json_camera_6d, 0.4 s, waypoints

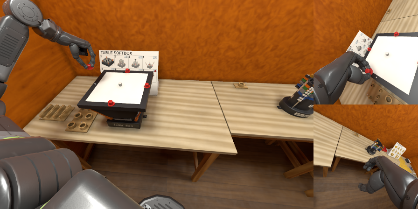R 484 95 250, 2 70 71, 51 -62 60, 50, tips 15 14 125, 24 79 125, 6 79 125, -10 40 66, -21 39 60. L -302 -177 539, 2 71 71, -64 55 -53, 9, tips 15 -34 124, 25 -58 125, 6 -57 125, -10 -43 56, -22 -42 51. Base. Head 30 43. Camera 1394, -2 -71 -71
{"right": {"position": [0.484, 0.095, 0.250], "rotation": [-0.863, -0.350, 0.365, 0.505, -0.619, 0.601], "gripper": 0.050, "thumb": [0.015, 0.014, 0.125], "index": [0.024, 0.079, 0.125], "middle": [0.006, 0.079, 0.125], "ring": [-0.010, 0.040, 0.066], "little": [-0.021, 0.039, 0.060]}, "left": {"position": [-0.302, -0.177, 0.539], "rotation": [0.766, 0.442, -0.467, -0.643, 0.551, -0.532], "gripper": 0.009, "thumb": [0.015, -0.034, 0.124], "index": [0.025, -0.058, 0.125], "middle": [0.006, -0.057, 0.125], "ring": [-0.010, -0.043, 0.056], "little": [-0.022, -0.042, 0.051]}, "base": [0.000, 0.000, 0.000], "head": [0.530, 0.758]}

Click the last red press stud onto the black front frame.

{"right": {"position": [0.484, 0.095, 0.250], "rotation": [-0.863, -0.350, 0.366, 0.506, -0.619, 0.601], "gripper": 0.050, "thumb": [0.015, 0.015, 0.125], "index": [0.024, 0.079, 0.125], "middle": [0.006, 0.079, 0.125], "ring": [-0.010, 0.040, 0.066], "little": [-0.021, 0.039, 0.060]}, "left": {"position": [-0.317, -0.145, 0.575], "rotation": [0.766, 0.445, -0.464, -0.643, 0.551, -0.533], "gripper": 0.000, "thumb": [0.017, -0.048, 0.120], "index": [0.022, -0.049, 0.122], "middle": [0.006, -0.053, 0.124], "ring": [-0.010, -0.043, 0.056], "little": [-0.021, -0.042, 0.050]}, "base": [0.000, 0.000, 0.000], "head": [0.529, 0.758]}
